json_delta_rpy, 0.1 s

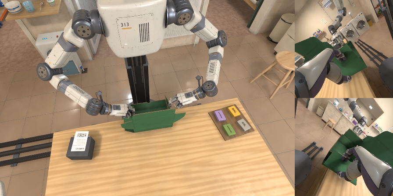R 298 -123 883, 1 25 -97, -1 97 25, 40, tips 15 18 125, 24 72 125, 6 75 125, -10 40 66, -22 39 60. L 307 177 903, -1 -39 -92, 4 92 -39, 58, tips 15 -10 125, 24 -84 125, 6 -83 125, -10 -41 66, -21 -39 60. Base. Camera 804 -64 1762, -56 8 -82, 19 98 -4

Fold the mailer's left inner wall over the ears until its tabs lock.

{"right": {"grip": 0.39, "index": {"index_x": 0.0, "index_y": 1.2, "index_z": 0.0}}, "left": {"grip": 0.61}}
